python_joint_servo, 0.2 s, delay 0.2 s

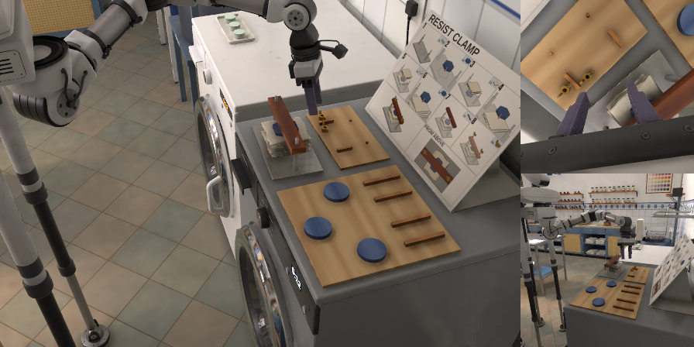R joints -45 109 98 87 64 70 -6, 831 -39 104, 11 -24 -97, -54 -83 14, 54. Torso joints 606. Base. Camera 352 -1051 848, 24 72 -65, 94 -33 -2
arm.servo_j([-0.781, 1.904, 1.716, 1.514, 1.111, 1.214, -0.097])
arm.gripper.move(0.054)
torso.move(0.606)
base.move(0.000, 0.000, 0.000)

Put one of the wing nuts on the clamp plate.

arm.servo_j([-0.580, 1.923, 1.900, 1.309, 1.133, 1.328, -0.460])
